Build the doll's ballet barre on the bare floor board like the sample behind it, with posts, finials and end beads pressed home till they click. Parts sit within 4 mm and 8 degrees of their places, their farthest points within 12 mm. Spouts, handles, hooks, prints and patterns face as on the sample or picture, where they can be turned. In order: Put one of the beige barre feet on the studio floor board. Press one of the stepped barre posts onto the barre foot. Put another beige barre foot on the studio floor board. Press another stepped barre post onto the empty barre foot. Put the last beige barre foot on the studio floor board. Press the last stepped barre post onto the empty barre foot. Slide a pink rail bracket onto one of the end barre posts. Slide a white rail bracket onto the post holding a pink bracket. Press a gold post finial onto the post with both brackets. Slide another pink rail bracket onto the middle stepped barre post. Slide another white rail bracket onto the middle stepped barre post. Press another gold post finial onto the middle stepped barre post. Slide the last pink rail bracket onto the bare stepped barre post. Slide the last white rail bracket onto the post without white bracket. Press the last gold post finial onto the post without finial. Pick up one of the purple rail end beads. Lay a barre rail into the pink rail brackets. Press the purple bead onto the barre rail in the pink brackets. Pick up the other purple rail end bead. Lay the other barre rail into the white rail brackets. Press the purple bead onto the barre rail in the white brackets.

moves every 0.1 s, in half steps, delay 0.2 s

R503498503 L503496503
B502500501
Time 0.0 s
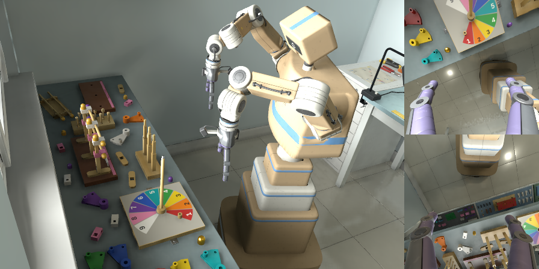C536 R526697597500600500507500400126t500426646i500574647e564622641 L536697489500600500492500600126t500575646i500426647e589623479

B506500505
B512500510
L499500502 B518500515
B525501519
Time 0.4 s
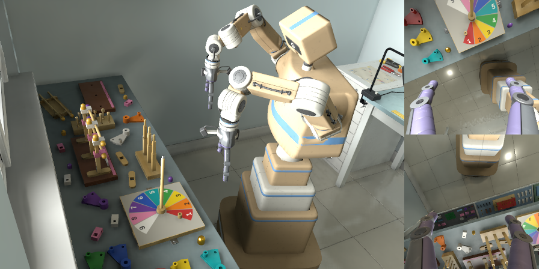C536 R525697596500600500508500400126t500426646i500574647e563622640 L535696488500600500492500600126t500575646i500426647e589623479

B530501523
B534501526
B538501530
B541501532
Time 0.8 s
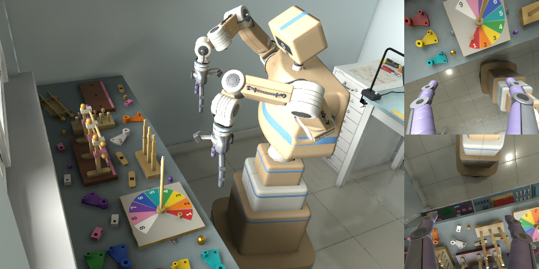C536 R513697588500600500514500401126t500426646i500574647e550623635 L530697481500600500486500599126t500575646i500426647e585623476

B542501533
B543501534
B543502534
B544502535
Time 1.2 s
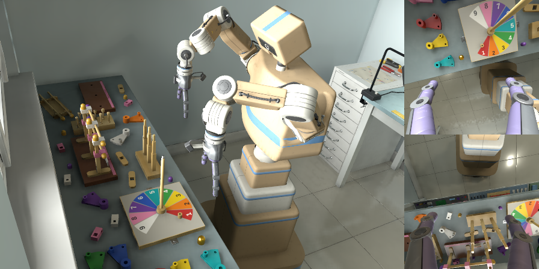C536 R496697575500600500524500403126t500426646i500574647e529623625 L523697470500600500476500597126t500575646i500426647e579623470

B541501533
B539501530
B537501528
B532501525
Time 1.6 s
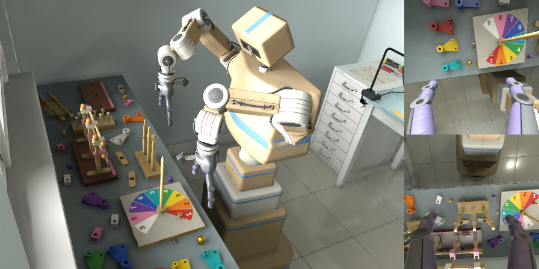C536 R479697558500600500535500406126t500426646i500574647e503622610 L518697457500600500465500594126t500575646i500426647e572623462

B527501522
B521500517
B515500512
B509500507
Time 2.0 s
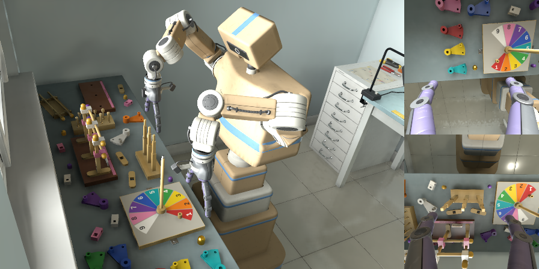C536 R470697548500600500540500408126t500426646i500574647e493622602 L515697449500600500460500591126t500575646i500426647e570623458

hold
hold
hold
R492504519502506501500t500508500i500492500
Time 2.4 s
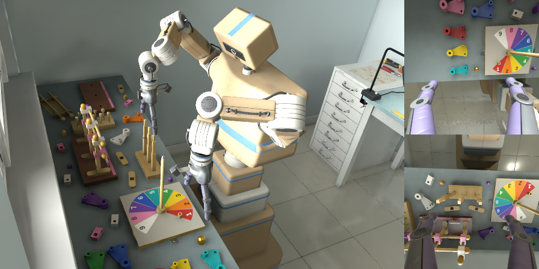C536 R468697545500600500542500409126t500426646i500574647e488622599 L514697447500600500458500591126t500575646i500426647e569623456

R481510539504512501500t500512500i500488500
R470516566506518502500t500511500i500489500e476494539
R461522589507526503500t500509499i500490499e470494553
R453526606509532505500t500507500i500489500e464500561
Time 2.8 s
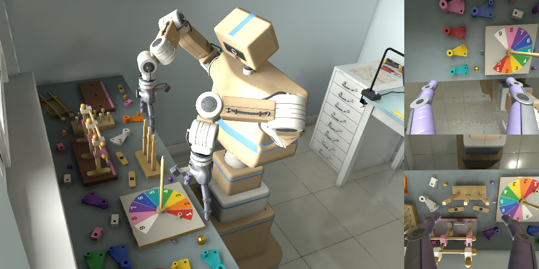C536 R465698550500600502536502407113t500435646i500564647e486622601 L514697447500600500458500591126t500575646i500426647e568623456

R449530610511532506500i500489500
R446530614512534507500t500506500i500488500
R449530613511534509500t500506500i500489500
R449530613511534509500t500507500i500489500
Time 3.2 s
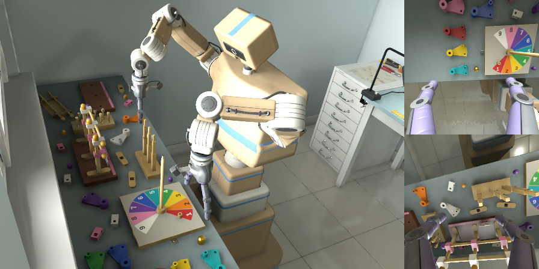C536 R453706575497599510511511401091t500444646i500551647e477623618 L514697447500600500458500591126t500575646i500426647e568623456

R448530612511532509500t500508500i500488500e480514550
R448530612510532510500t500508500i500488500
R448528612510534513500t500508500i500488500
R448528612510534513500t500508500i500489500
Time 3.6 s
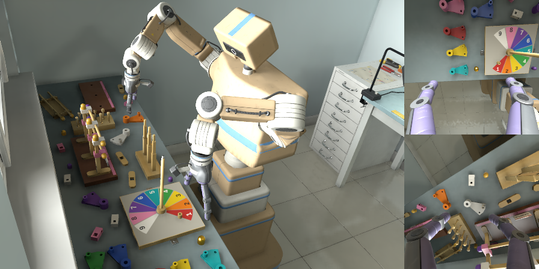C536 R441713599494598518485517403068t500453646i500538647e471626632 L514697447500600500458500591126t500575646i500426647e568623456

R448530612510532513500t500508500i500495500
R448532612510532513500t500511500i500496500e485524537
R447530609510532513500t500512500
R447528609509532515500t500504499i500491498
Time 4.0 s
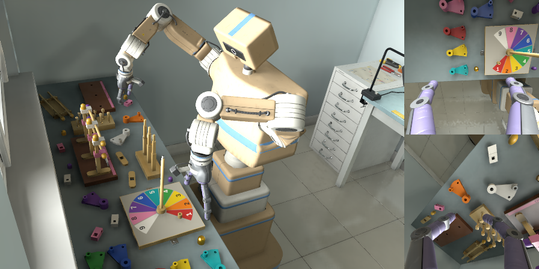C536 R431719621492596526463521409051t500461646i500529647e469630641 L514696447500600500458500591126t500575646i500426647e568623456

R446530611509532518500t500513496i500477492
R446528611509530518500t500504499i500495499
R447528609508530519500t500502501i500506502
R453528611508532519500
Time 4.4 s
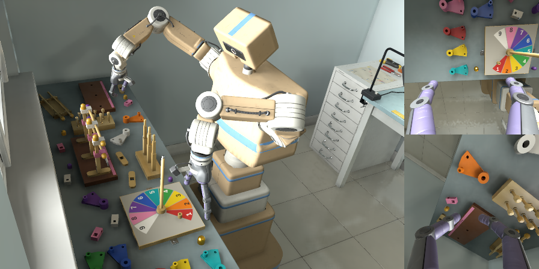C536 R420726645489593534441521422026t500474644i500516643e466636650 L514696447500600500458500591126t500575646i500426647e568623456

R457528612508532519500i500509502
R465530619508532522500
R477530620508530522500e501554547
R494526619508530522500e510558560
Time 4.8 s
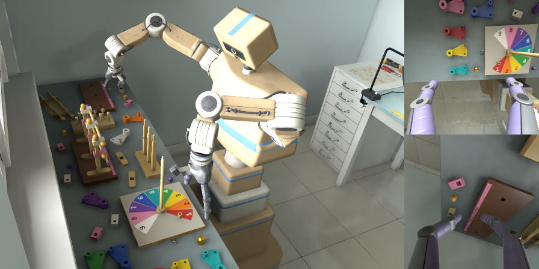C536 R410733669487590542422516440037t500472646i500526647e464646658 L514696447500600500458500591126t500575646i500426647e568623456

R511526617507530523500e522558572
R521530610506526521500e530550568
R523536596506520518500e527548556
R514534565504514514500e516540534
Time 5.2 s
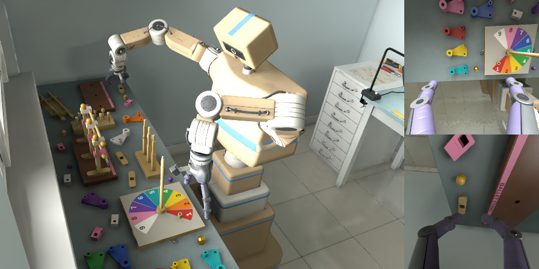C536 R410740695484585550409506460038t500472646i500527647e467658672 L514696447500600500458500591126t500575646i500426647e568623456

R507530536
R503516513
R503504503
hold
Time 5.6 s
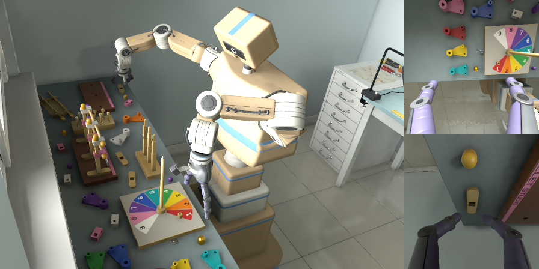C536 R412747708482583553405500468038t500472646i500527647e471666680 L514696447500600500458500591126t500575646i500426647e568623456

hold
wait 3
R503494497
R503492497
R503492497
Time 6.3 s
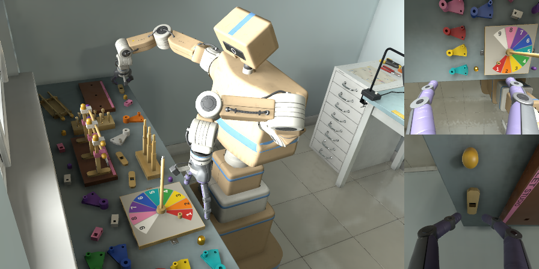C536 R412748708482583553405500468038t500472646i500527647e472666681 L514696447500600500458500591126t500575646i500426647e568623456

hold
hold
R502512504
R498530509e492524491
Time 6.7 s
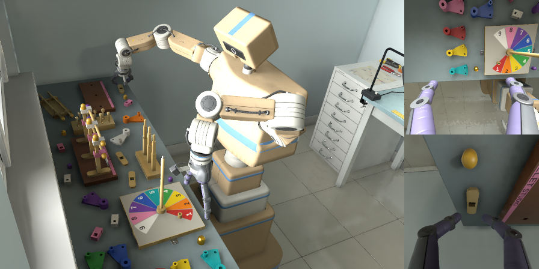C536 R412747708482583553405500468038t500472646i500527647e472666681 L514696447500600500458500591126t500575646i500426647e568623456

R497538510
R497538510
R498528509
R501518506
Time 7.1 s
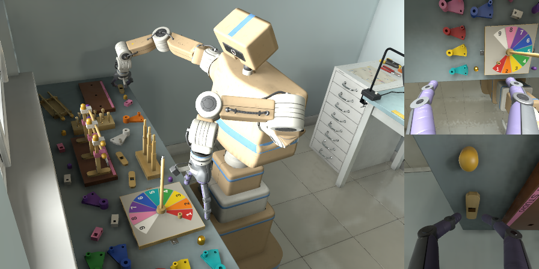C536 R411754709482583553405500468038t500472646i500527647e470671679 L514696447500600500458500591126t500575646i500426647e568623457

R503506503e498512496
R504502501e500514500
Re498510499
Rt500505500i500496500
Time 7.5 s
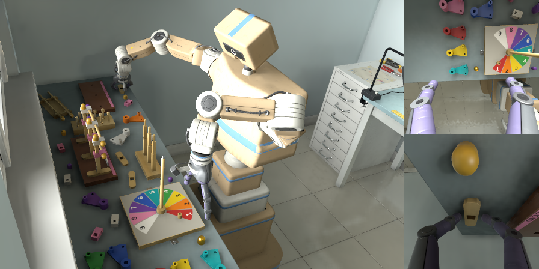C536 R411757710482583553405500468038t500472646i500527646e470673678 L514696447500600500458500591126t500575646i500426647e568623456

hold
hold
Rt500506500i500495500
Ri500495500
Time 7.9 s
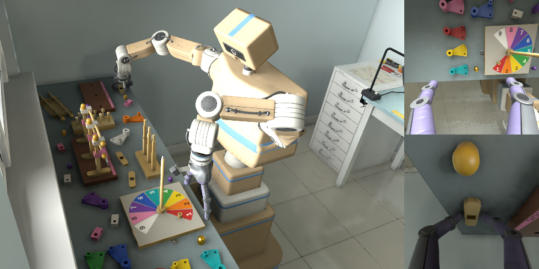C536 R411757711482583553405500468034t500474646i500525646e470673679 L514696447500600500458500591126t500575646i500426647e568623456

Rt500506499
Rt500506499i500495500
Rt500506499i500495500
Rt500505500
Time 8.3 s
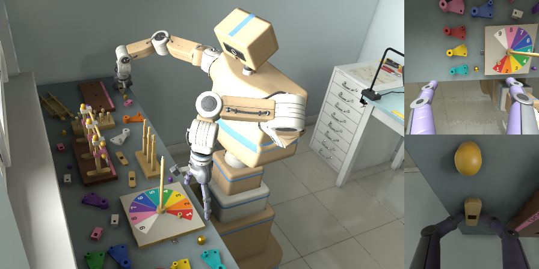C536 R411757711483583554405501468028t500477647i500521646e470673679 L514696447500600500458500591126t500575646i500426647e568623457

Rt500502499i500498499
R502502501499502502500t500505498i500493498
Rt500508497i500488496
Rt500509497i500488496
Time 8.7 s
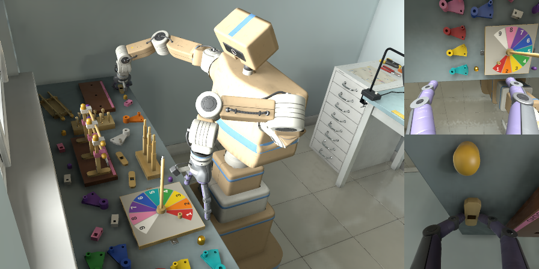C536 R411757711482583553405500468024t500480646i500520646e470673679 L514697447500600500458500591126t500575646i500426647e568623457

Ri500488496
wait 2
R501486498
R500470497498496499500
R493458489495480496500t500507498i500491497
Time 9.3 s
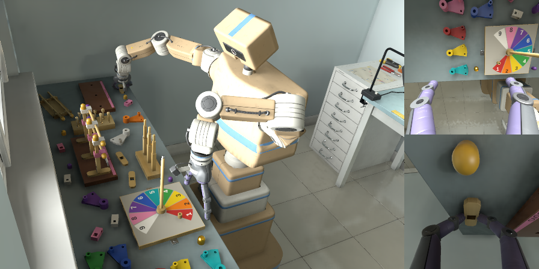C536 R411757711483583553405500469021t500480646i500518646e470673678 L514696447500600500458500591126t500575646i500426647e568623456

R483452476491462492500t500505499i500495498
R471458466487442487500t500504499i500496499
R463466457486424486500i500495499
R457474452486414491500
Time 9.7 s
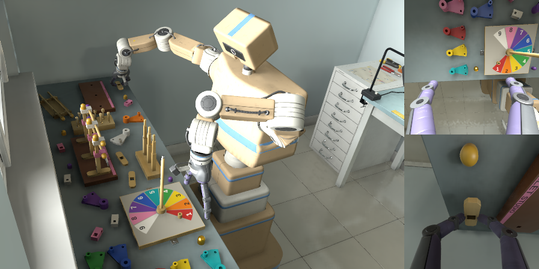C536 R408749707477586545413502451022t500480646i500519646e473670682 L514696447500600500458500591126t500575646i500426647e568623456

R457478452488412496500t500505499i500492498
R458482453492414501500t500506498i500491497
R458484453494414508500t500505498i500492497
R457484452496412515500t500504499i500494498
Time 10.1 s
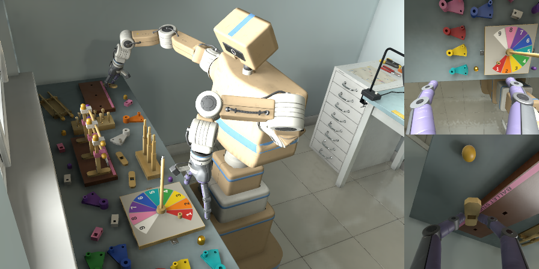C536 R396745695461591514466499406022t500480646i500519646e477668686 L514696447500600500458500591126t500575646i500426647e568623456

R460486454499416517500t500505499i500493498
R465494461500428518500t500506498i500492497
R472506467500446518500t500507498i500490497
R485520480500466513500t500508497i500489496
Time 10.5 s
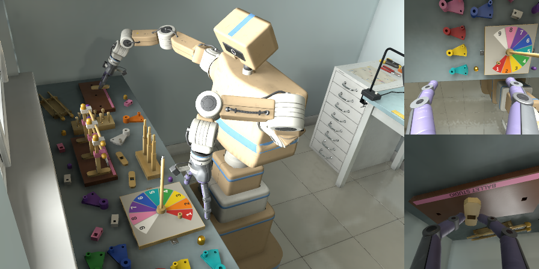C536 R387743685451586485525498403022t500480646i500519646e475669684 L514696447500600500458500591126t500575646i500426647e568623456

R495528491499484507500t500507498i500490497
R501518498t500506498i500492497
R503504500500498503500t500503499i500495498
R504496498
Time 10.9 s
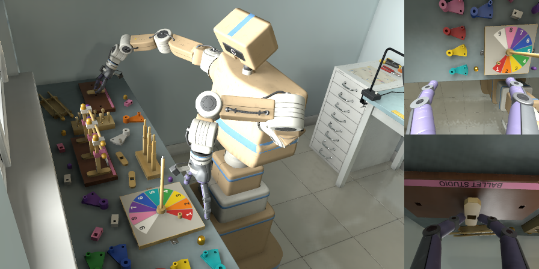C536 R384748682449583477541499409021t500481646i500519646e473672682 L514696447500600500458500591126t500575646i500426647e568623456

hold
R503496500500502500500
R503496500
R503496500
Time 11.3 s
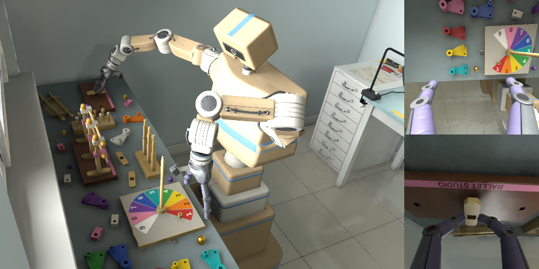C536 R384748682449583477541500409022t500480646i500519646e473673683 L514696447500600500458500591126t500575646i500426647e568623456

R502500501502498501500
R500504503
R502502501502500501500
R503498500502500501500
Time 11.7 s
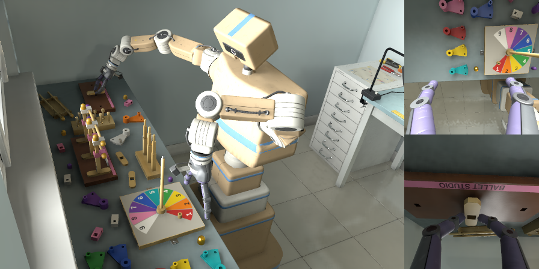C536 R384749683449583477542501409022t500480646i500519646e473673682 L514696447500600500458500591126t500575646i500426647e568623456

hold
hold
R503502500502500501500
R504508501
R504510501502500501500
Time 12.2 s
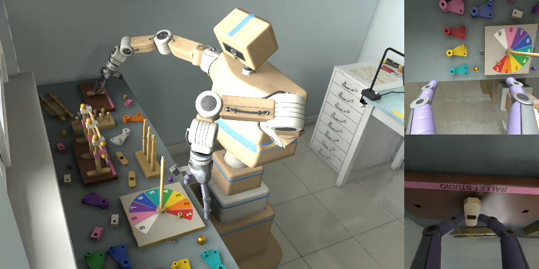C536 R384749683448583478542501409022t500480646i500519646e473674682 L514696447500600500458500591126t500575646i500426647e568623456

R503508500
hold
R504498498
Ri500495499
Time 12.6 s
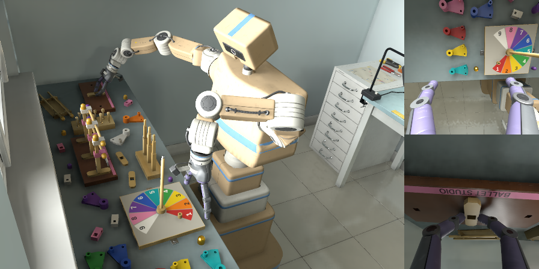C536 R384752683448582478542503409022t500480646i500519646e473675682 L514696447500600500458500591126t500575646i500426647e568623456

Rt500505499
Rt500504499i500496499
Rt500501500i500499500
R504496498t500499500i500501500
R504494498t500496500i500503500
R503492500t500495500i500505500
R503486500t500493499i500508500
R503480497t500496500i500506501
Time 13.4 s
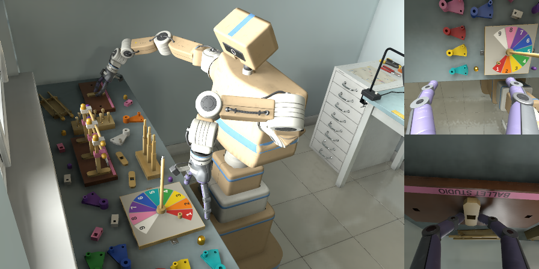C536 R384752683448583478542502409025t500478646i500520646e473675683 L514696447500600500458500591126t500575646i500426647e568623456

R508472496
R515464494501500498500t500506500i500496500
R535456477504498485500t500510500i500495500
R555454455508498471500t500505500
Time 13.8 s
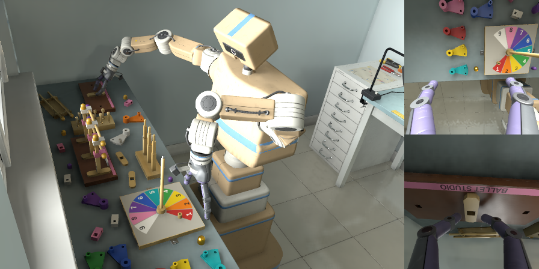C536 R384749683448583478542503409038t500472646i500526646e474673684 L514696447500600500458500591126t500575646i500426647e568623456

R572458440513500472500t500505500i500495500
R581466432515502479500i500495500
R585470430516504487500t500501500i500498500
R584476432513504493500t500507498i500491497
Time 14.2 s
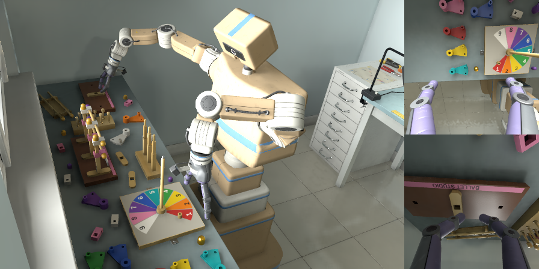C536 R394741675460590483542501409025t500480646i500522646e476666686 L514696447500600500458500591126t500575646i500426647e568623456

R584478429511504496500t500501500i500499500e516490513
R585478427507504498500t500506498i500491497e511488509
R586480426503502500500t500497501i500502502
R585482427500502503500t500498501i500502501
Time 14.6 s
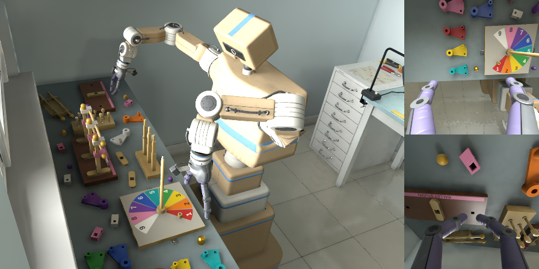C536 R413735659465593494539509409014t500485645i500515645e483664692 L514696447500600500458500591126t500575646i500426647e568623456

R582480428495500503500
R582480425490496502500
R576482423484492495500
R573482420480488486500
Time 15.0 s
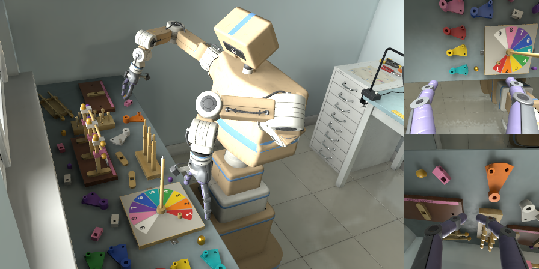C536 R430731643462592494538510408017t500483646i500517646e484664692 L514696447500600500458500591126t500575646i500426647e568623456

R568480416484490482500e477470474
R566478409492492481500e459442449
R561478406503498484500e444414413
R560478401509502489500e442398381
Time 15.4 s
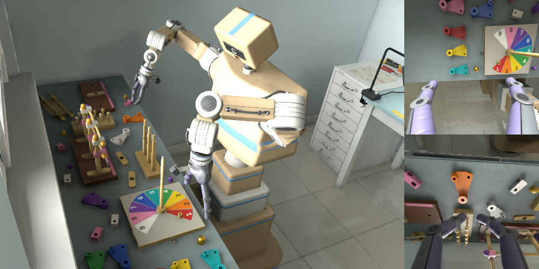C536 R443728628468593482544498410018t500483646i500517646e481661690 L514696447500600500458500591126t500575646i500426647e568623456

R553480404509504495500e455404368
R551482405507504498500e469422367
R551482402504502501500e482438364
R551482400502502504500e495450364
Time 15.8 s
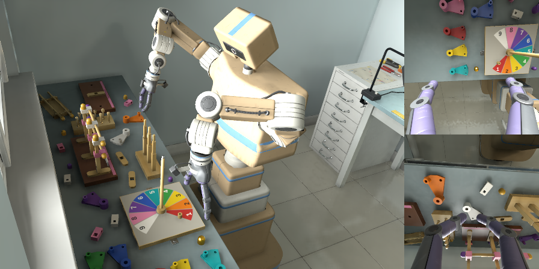C536 R456724606474596488543500410018t500483646i500517646e469637660 L514697447500600500458500591126t500575646i500426647e568623456

R548480403501504508500e510458361
R547480404501506514500e525462355
R547484401499504520500e545466353
R547488401494502523500e570464363
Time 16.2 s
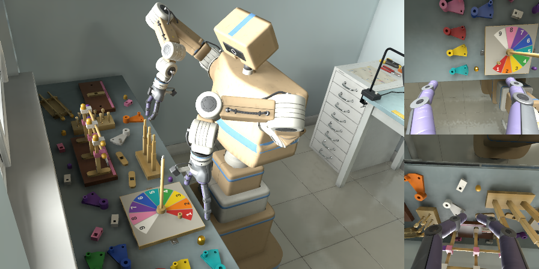C536 R464720587470595491541504409018t500483646i500517646e469628638 L514696447500600500458500591126t500575646i500426647e568623456

R540494406487498523500e571476388
R531500417481496520500
R515508443480494515500
R502516468481492513500
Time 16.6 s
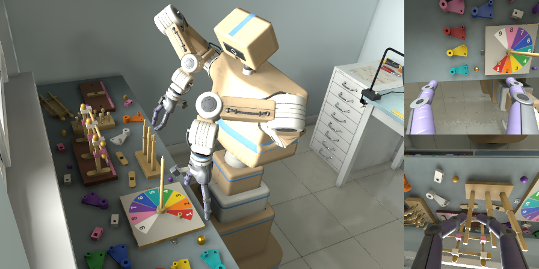C536 R474718563454588487538507408018t500483646i500517646e485622604 L515697447500600500458500591126t500575646i500426647e568623456

R497512487488494508500
hold
hold
hold
